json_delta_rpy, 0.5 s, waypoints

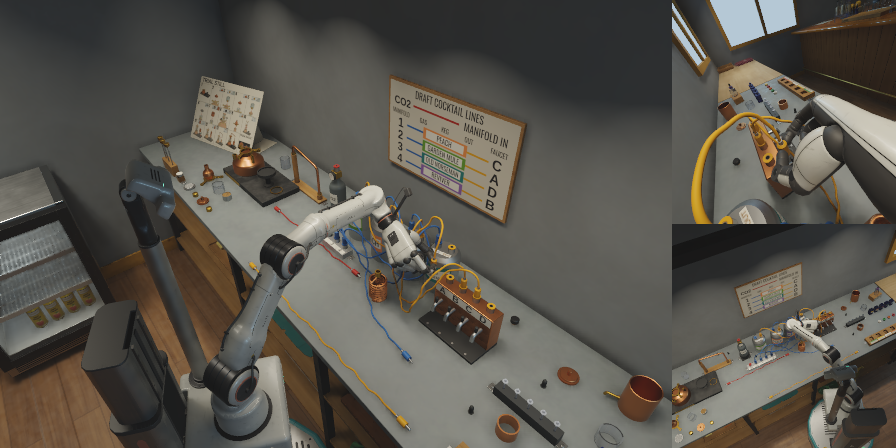R 724 222 1019, 71 -24 -66, -32 -95 -1, 4, tips 25 48 154, 25 83 157, 9 64 88, -15 62 79, -31 60 72. Base. Camera 251 -774 2029, 13 78 -61, 98 -21 -6

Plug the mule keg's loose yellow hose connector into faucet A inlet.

{"arm": {"position": {"x": 47.9, "y": -14.4, "z": -6.8}, "rotation": {"roll": -0.3, "pitch": -0.3, "yaw": 0.2}, "grip": 0.00, "thumb": {"thumb_x": 2.0, "thumb_y": 19.1, "thumb_z": -8.5}, "index": {"index_x": 4.0, "index_y": -19.0, "index_z": -10.0}, "middle": {"middle_x": 0.0, "middle_y": 0.0, "middle_z": 0.6}, "ring": {"ring_x": 0.3, "ring_y": 0.1, "ring_z": 0.1}, "little": {"little_x": 0.5, "little_y": -0.7, "little_z": 0.0}}, "base": {"forward": -0.1, "left": 0.2, "turn_left": 0.0}}
